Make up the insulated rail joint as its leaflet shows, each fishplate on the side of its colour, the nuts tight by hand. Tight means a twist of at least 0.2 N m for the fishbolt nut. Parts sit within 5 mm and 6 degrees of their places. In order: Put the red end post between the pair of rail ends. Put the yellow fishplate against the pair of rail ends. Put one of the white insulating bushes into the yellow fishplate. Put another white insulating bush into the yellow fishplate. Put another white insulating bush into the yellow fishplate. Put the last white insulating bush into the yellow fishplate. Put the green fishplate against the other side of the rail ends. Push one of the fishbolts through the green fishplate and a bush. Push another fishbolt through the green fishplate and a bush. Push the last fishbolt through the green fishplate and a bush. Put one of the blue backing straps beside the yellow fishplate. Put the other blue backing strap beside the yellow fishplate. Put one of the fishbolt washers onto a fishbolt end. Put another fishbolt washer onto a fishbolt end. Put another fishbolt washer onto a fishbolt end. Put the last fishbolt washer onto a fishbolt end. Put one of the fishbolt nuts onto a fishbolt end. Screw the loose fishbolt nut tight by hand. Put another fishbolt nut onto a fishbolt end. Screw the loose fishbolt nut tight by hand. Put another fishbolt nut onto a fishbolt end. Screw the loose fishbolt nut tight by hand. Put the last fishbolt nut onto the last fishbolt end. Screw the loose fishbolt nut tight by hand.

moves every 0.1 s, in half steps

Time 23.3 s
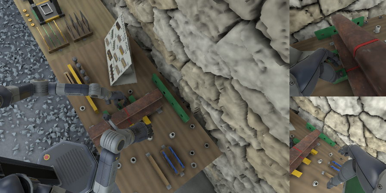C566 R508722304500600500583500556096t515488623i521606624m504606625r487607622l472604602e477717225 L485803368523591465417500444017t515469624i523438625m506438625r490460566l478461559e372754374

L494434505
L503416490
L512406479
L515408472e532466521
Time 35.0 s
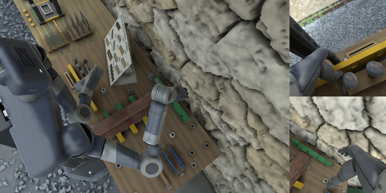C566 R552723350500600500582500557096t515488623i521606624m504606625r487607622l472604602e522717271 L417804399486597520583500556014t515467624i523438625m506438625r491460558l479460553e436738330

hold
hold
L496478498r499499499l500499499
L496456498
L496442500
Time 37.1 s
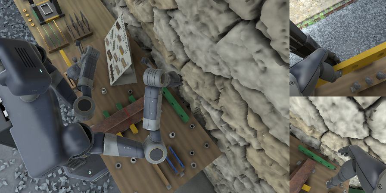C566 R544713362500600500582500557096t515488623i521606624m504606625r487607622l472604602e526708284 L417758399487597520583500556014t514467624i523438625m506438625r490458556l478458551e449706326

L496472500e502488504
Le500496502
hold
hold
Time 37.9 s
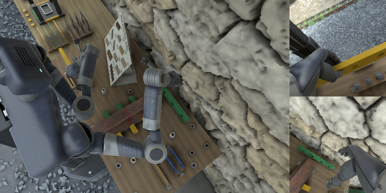C566 R544713362500600500582500557096t515488623i521606624m504606625r487607622l472604602e525707284 L417756399486597520583500556014t514468624i523438625m506438625r490458556l478458551e449705326

hold
R496498498
hold
hold
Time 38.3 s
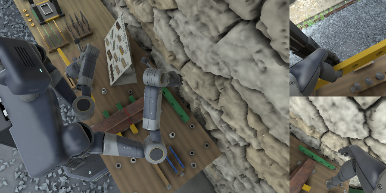C566 R543712362500600500582500557096t515488623i521606624m504606625r487607622l472604602e525707284 L417756399486597520583500556014t515468624i523438625m506439625r490457556l478458551e449705326

B499497500
B494489500
B488477500
B482465499
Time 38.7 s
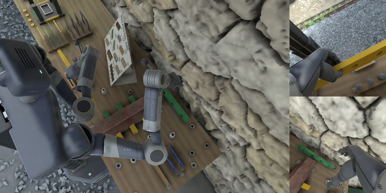C566 R544713359500600499582500557096t515488623i521606624m504606625r487607622l472604602e526707279 L417756396486597520583500556014t515468624i523438625m506439625r490457556l478458551e449705321

L500492484 B478456499
Lt502472489 B474450499
B473447499
B473446499
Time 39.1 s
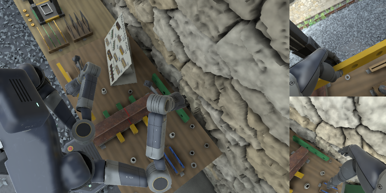C566 R547712332500600500583500556096t515488623i521606624m504606625r487607622l472604602e529707254 L420756369486597520583500556014t515468624i523438625m506439625r490457556l478458551e452705297

B474449499
B477455500
B481463500
B486473499
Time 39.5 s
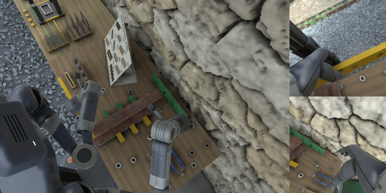C566 R550712311500600500583500556096t515488623i521606624m504606625r487607622l472604602e532707232 L423756348486597521583500556014t514468624i523438625m506439625r490457556l478458551e456706274

B492485499
hold
hold
L496496504
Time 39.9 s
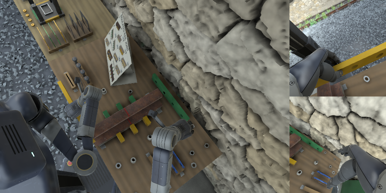C566 R551712305500600500583500556096t515488623i521606624m504606625r487607622l472604602e532707228 L424756343486597521583500556014t514468624i523438625m506439625r490457556l478458551e457706271

hold
hold
hold
hold
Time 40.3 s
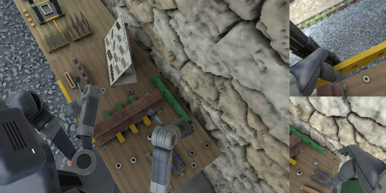C566 R551712305500600500583500556096t515488623i521606624m504606625r487607622l472604602e532707227 L424756343486597520583500556014t514468624i523438625m506438625r490457556l478458551e456706270

hold
hold
hold
hold
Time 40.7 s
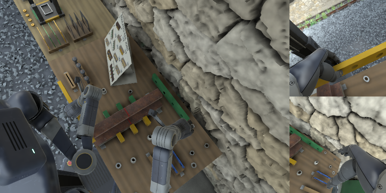C566 R551712305500600500583500556096t515488623i521606624m504606625r487607622l472604602e532707227 L424756343486597520583500556014t514468624i523438625m506439625r490457556l478458551e456706270

Le496526498
Le494542505
Le494540505
L500488498500506500500
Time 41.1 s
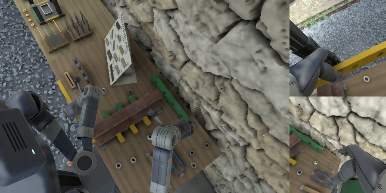C566 R551712305500600500583500556096t515488623i521606624m504606625r487607622l472604602e532707227 L424756343486597520583500556014t514468624i523438625m506439625r490457556l478458551e455713270

L502480498500514500500
L506472497500522500500
L512464495500532500500
L525464493500536500500
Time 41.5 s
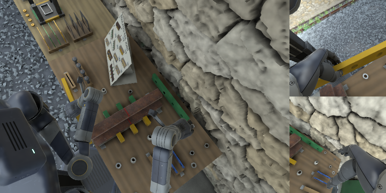C566 R551712305500600500583500556096t515488623i521606624m504606625r487607622l472604602e532707227 L426751343490597522591500541014t515468624i523438625m506439625r490457556l478458551e450712265

L539470492502538500500
L557478490502538500500
L573484487500536500500e474508480
L583488486500536500500e483510490
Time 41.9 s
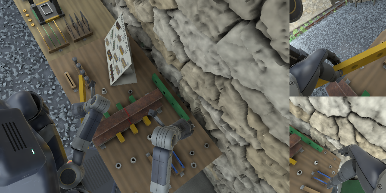C566 R551712305500600500583500556096t515488623i521606624m504606625r487607622l472604602e532707227 L439747340496597525599500514014t514468624i523438625m506438625r490457556l478458551e442712259

L589492485500536500500e490514497
L593494485500534498500e498510502
L591494485500534498500e504502504
L591494485500534498500e508492503
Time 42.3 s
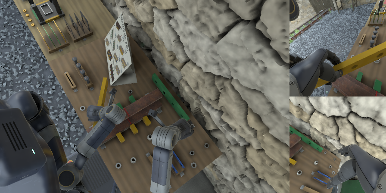C566 R551712305500600500583500556096t515488623i521606624m504606625r487607622l472604602e532707227 L458747338502597525600501490014t514468624i523438625m506438626r490457556l478458551e441715258

L591494487500536498500e513486505
L591494487500536500500e517472504
L591494487502534500500e519456504
L589498485502534498500e519458506
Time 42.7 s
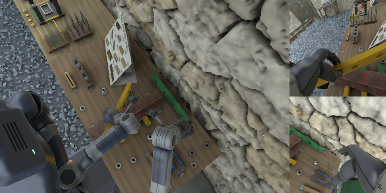C566 R551712305500600500583500556096t515488623i521606624m504606625r487607622l472604602e532707227 L482747334508597524592502461014t514468624i523438625m506438626r490457556l478458551e444709259

L587504485500536498500e517482510
L575522489500538498500e515504513
L563542492500538498500e507520509
L544562494500534498500
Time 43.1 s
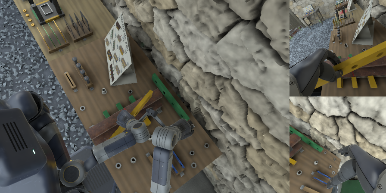C566 R551713305500600500583500556096t515488623i521606624m504606625r487607622l472604602e532707227 L500754331515597520578501437014t514468624i523438625m506438626r490457556l478458551e446709261

L526578495500532498500
L512586499500530498500
L506588499500528500500
L502578500500520500500
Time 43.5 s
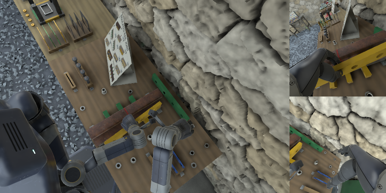C566 R551712305500600500583500556096t515488623i521606624m504606625r487607622l472604602e532707227 L505774330519597516561501421014t514468624i523438625m506438626r490457556l478458551e442721262

L498566500500512498500e489534507
L496546500502506498500e495520507
L496528498e501512506
L496510500e503506506
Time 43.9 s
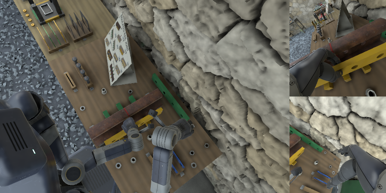C566 R551712305500600500583500556096t515488623i521606624m504606625r487607622l472604602e532707227 L506786330521597515556501417014t514468624i523438625m506438626r490457556l478458551e440727263

L494498501e504502504
Le504498502
hold
hold
hold
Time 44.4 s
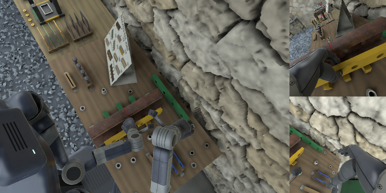C566 R551712305500600500583500556096t515488623i521606624m504606625r487607622l472604602e532707227 L505787330520597515556501417014t514468624i523438625m506438626r490457556l478458551e440728263

hold
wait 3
Le495526513
L498490500t505472488e488552525
L496492500e487558531
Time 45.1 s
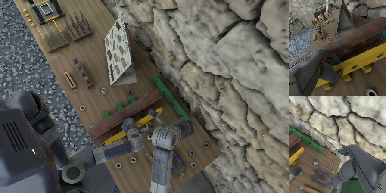C566 R551712305500600500583500556096t515488623i521606624m504606625r487607622l472604602e532707227 L505787330520597516556501417014t514468624i523438625m506438626r490457556l478458551e438734266

Le489554533
Le492550537
Le494546541
Le496542543
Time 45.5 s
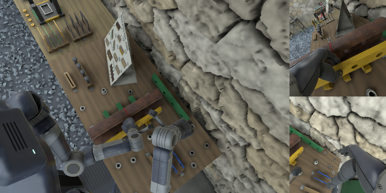C566 R551712305500600500583500556096t515488623i521606624m504606625r487607622l472604602e532707227 L505787330520597516556501417014t515468624i523438625m506438626r490457556l478458551e436746274

Le496538545
Le499534546
Le501530546
Le503526546
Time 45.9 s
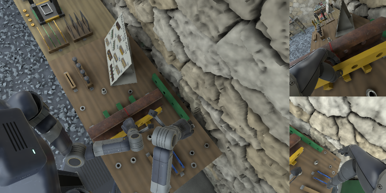C566 R551712305500600500583500556096t515488623i521606624m504606625r487607622l472604602e532707227 L505787330520597516556501417014t515468624i523438625m506438626r490457556l478458551e434754284

Le505522546
Le505520548
Le507516546
Le506512540
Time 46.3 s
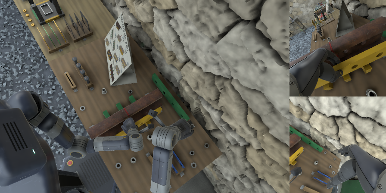C566 R551712305500600500583500556096t515488623i521606624m504606625r487607622l472604602e532707227 L505787330520597516556502417014t515468624i523438625m506438626r490457556l478458551e435759294

hold
hold
hold
L498474498
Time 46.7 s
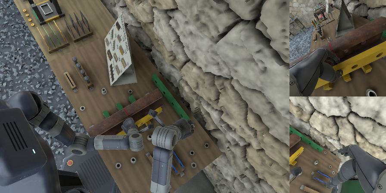C566 R551712305500600500583500556096t515488623i521606624m504606625r487607622l472604602e532707227 L505787330520597516556501417014t515468624i523438625m506438626r490457556l478458551e435760297

L498464498e511488485
L496486500e503492486
L496516500t503473488m500515492
L496514500
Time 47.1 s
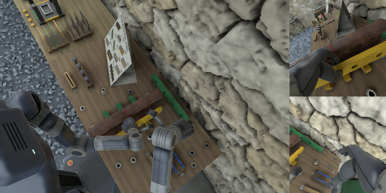C566 R551712305500600500583500556096t515488623i521606624m504606625r487607622l472604602e532707227 L506786330520597515556501417014t515468624i523438625m506438626r490457556l478458551e435759295

R496498500 L496500500
hold
hold
L494504497502500496500
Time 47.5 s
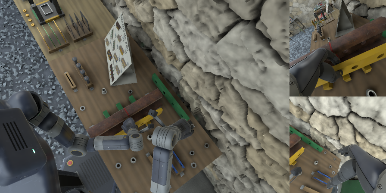C566 R551712305500600500583500556096t515488623i521606624m504606625r487607622l472604602e532707227 L506787330521597515556501417014t515468624i523439625m508439625r490457556l478458551e435759295

L494514497501498494500
L494514499502498496500
L496508498
hold
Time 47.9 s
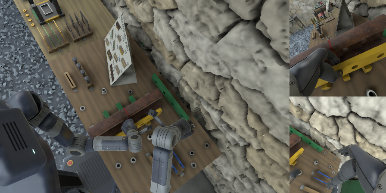C566 R551712305500600500583500556096t515488623i521606624m504606625r487607622l472604602e532707227 L505791330523596517557501418014t515468624i523439625m508439625r490457556l478458551e433760296

L496494498
hold
hold
L496498500t503479493i499510497m498512495
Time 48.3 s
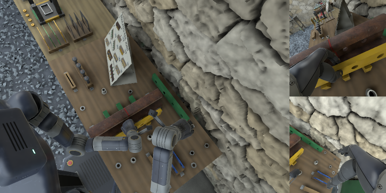C566 R551712305500600500583500556096t515488623i521606624m504606625r487607622l472604602e532707227 L505791330523596517557501418014t515468624i523439625m508439625r490457556l478458551e432760296

Lt501493498i500503499m499504498
Lt500501500i500499500m500499500
Lt500502500i500498500m501498500
Lt500502500i500496500m501497500
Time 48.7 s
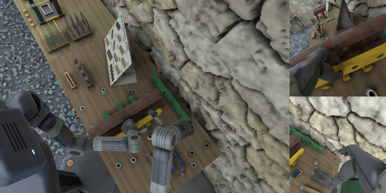C566 R551712305500600500583500556096t515488623i521606624m504606625r487607622l472604602e532707227 L505791330523596517557501418019t515471624i523437625m507437626r490457556l478458551e432760296

Lt500503500i500496500m501496500
Lt500507500i500494500m500493500r500502504l500501503
Lt500505500m499494500
L498500500r500502507l501502506
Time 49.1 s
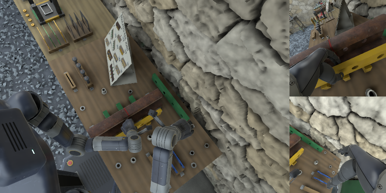C566 R551712305500600500583500556096t515488623i521606624m504606625r487607622l472604602e532707227 L505791330523596517557501418029t514475624i523432625m508432625r490458558l478459552e433760296

Lm499499500l501501503
Lr500500504
Lr500500502l500500502
Lr500500502l500500503
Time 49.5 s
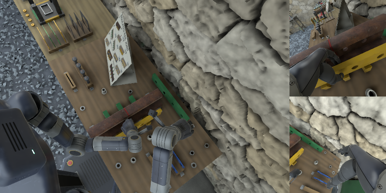C566 R551712305500600500583500556096t515488623i521606624m504606625r487607622l472604602e532707227 L505791330523596517557501418032t514477624i523430625m507429625r490460564l478461557e433760296

Lt501500500r500500502l500500502
Ll500500502
Ll501500501
Ri499500500m500493500r500499500
Ri497500500m500467494r500480501l501492504
Ri495500500m501445473r501448487l503463506
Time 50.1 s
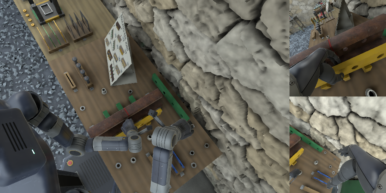C566 R551712305500600500583500556096t515488623i521606624m504601625r487605622l472604602e532707227 L505791330523596517557501418032t515477624i523430625m507429625r490460566l479461559e433760296

Ri495500500m502450457r502438457l507439486
Rm502473461r502459447l506447460
Rl504474456
Rm500497492r501499488l500497474
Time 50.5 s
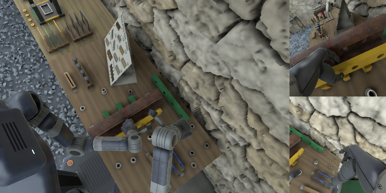C566 R551712305500600500583500556071t515488623i515605624m506544580r490540571l479538571e532707227 L505791330523596517557501418032t515477624i523430625m507429625r490460566l479461559e433760296

Rm500500495r500500498l500500492
Rm500500496r500500498l501500498
Rr500500496l501500496
Rr500500498l500501497
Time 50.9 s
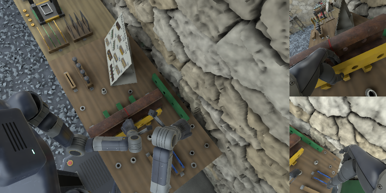C566 R551712305500600500583500556071t515488623i515605624m506544575r490540568l479538562e532707227 L505791330523596517557501418032t515477624i523430625m507429625r490460566l479461559e433760296

Rr500500498l500500498
Rl500500499
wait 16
R488518503502500502500t500502501i500494502 L496476500
R479540508507500505500t500510502i500484502 L494452503500502500500
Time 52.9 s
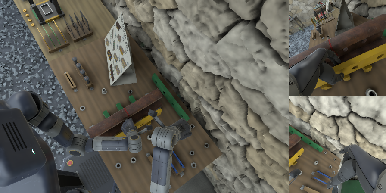C566 R550714305499600501583500556070t515488623i515604624m506543574r490540566l479539560e532709227 L505789330523596517557501418032t515477624i523430625m507429625r490460566l479461559e433760296

R469562511511500507500t500512501 L487432511500514502500e500494484
R463580514513500509500t500513501i500494500 L474422525501526506500e487496473
R459588514515500509500i500498499 L459422536501538508500e475502474
R457588516515500509500 L450428543503546510500e470508481
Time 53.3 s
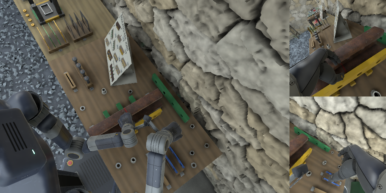C566 R543731308493599511583500556048t515504626i515591626m506543574r490540566l479539560e528724224 L500773334522597512541502409032t515477624i523430625m507429625r490460566l479461559e430760291

R457588516515500511500t500497499i500499500 L446436548503550510500e472514499
R459588516513500511500t500506500i500489500m500500499r500501499l500500499 L448442547503550510500
R459588516513500511500t500501499i500500501m501500500r500501500l501500500e448574479 L448454545503550510500
R459588516515500511500t500506500i500493500m500500499e439570476 L446466546503552512500
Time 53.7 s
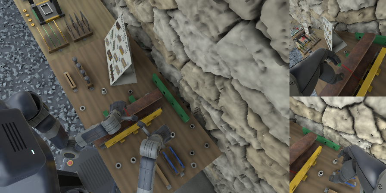C566 R534751313485597521583501556042t515506625i515584626m506543574r490540565l479539559e517742219 L489761344519598506504506400032t515477624i523430625m507429625r490460566l479461559e424764294

R461588514515500509500t500498499i500506499m500500501r500500501l500500501e431570477 L442478544501552512500
R459588514515500509500e426568481 L442490544501550510500
R459588516515502511500i500506500e420562484 L440500544503550510500
R461590516513502511500e416556486 L440506544503550510500
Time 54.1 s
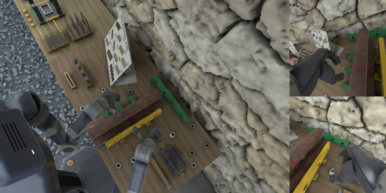C566 R525770316478592532583500556046t515505624i515589625m506543575r490540566l478539560e501757215 L477758354512599501465506407032t515477624i523430625m507429625r490460566l479461559e418768302

R459590514513500509500e412550489 L440512544501550510500
R459590514515500509500e411544493 L438516544501550510500
R461588514515500511500e413534497 L440516542503552510500
R463584514513500511500e426524499 L444514540503550510500
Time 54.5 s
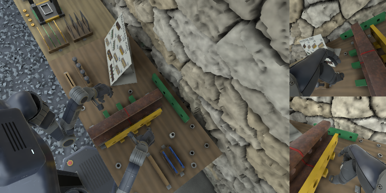C566 R517790320471586542583501556047t515504624i515590626m506543575r490540566l478539560e481766213 L463761364505600499432503427032t515477624i523430625m507429625r490460566l479461559e412771309

R469568513511500507500e448514499 L453510533503540508500
R477550508509500505500e472506497 L466508521501530506500
R488526501 L483504510500516502500e507500511
R496508498
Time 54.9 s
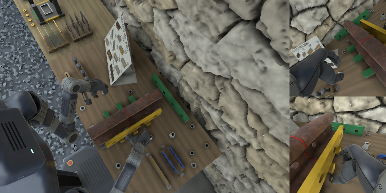C566 R512801323467582547583501556047t515504624i515590626m506543575r490540566l478539560e473768212 L456763370500600500417500444032t515477624i523430625m507429625r490460566l479461559e415770312

hold
hold
hold
hold
R500498498 L498502498
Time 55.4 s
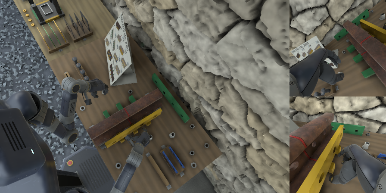C566 R512802323467582547583501556047t515504624i515590626m506543575r490540566l478539560e473768212 L456763370501600500417500444032t515477624i523430625m507429625r490460566l479461559e414770312

L500502498
hold
hold
hold
R487506513
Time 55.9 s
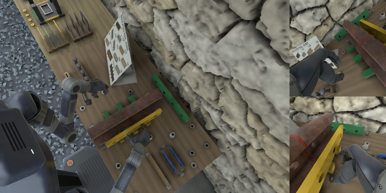C566 R512802323467582547583501556047t515504624i515590626m506543575r490540566l478539560e473768212 L456764369501600500417500444032t515477624i523430625m507429625r490460566l479461559e414771312

R476510526
R475506533
R477502532
R473500535
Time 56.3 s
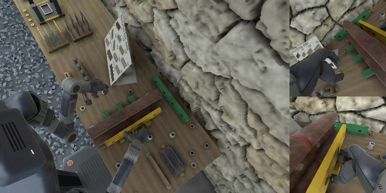C566 R508803329468582547583501556047t513504624i514590625m506543575r490540566l478539560e470770218 L456763369500600500417500444032t515477624i523430625m507429625r490460566l479461559e414771312

R471500535
R471500535t504501501
R473500533i502499500 L496500500
R476500526t505501501
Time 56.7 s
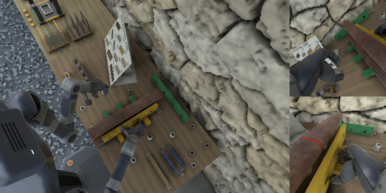C566 R503803336467582547583501556047t513504624i514590625m506543575r490540566l478539560e472770223 L456764369500600500417500444032t515477624i523430625m507429625r490460566l479461559e414771312

R482498520
R487498513502500500500
Rt504501500
Rt504501500i501499500
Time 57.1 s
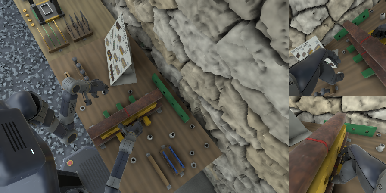C566 R501803338468582547583501556047t515504625i515590625m506543575r490540566l478539560e473770224 L456764369500600500417500444032t515477624i523430625m507429625r490460566l479461559e414771312

hold
Ri501499500
Ri499500500
hold
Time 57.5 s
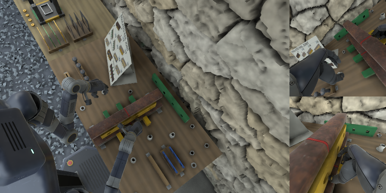C566 R501803339467582547583500556046t517505625i516589625m506543575r490540566l478539560e473770224 L456764370501600500417500444032t515477624i523430625m507429625r490460566l479461559e414771312

Rt501500500
hold
R496498502t499500499
R493498509t498500500
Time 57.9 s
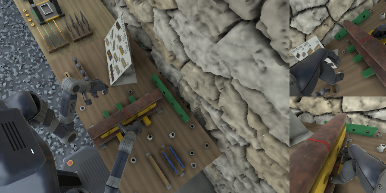C566 R501803339467582548583500556046t516504624i515589625m506543575r490540566l478539560e474770224 L456764369501600500417500444032t515477624i523430625m507429625r490460566l479461559e414771312

R489500513
R487500515
R487500513
R489500509i502501500
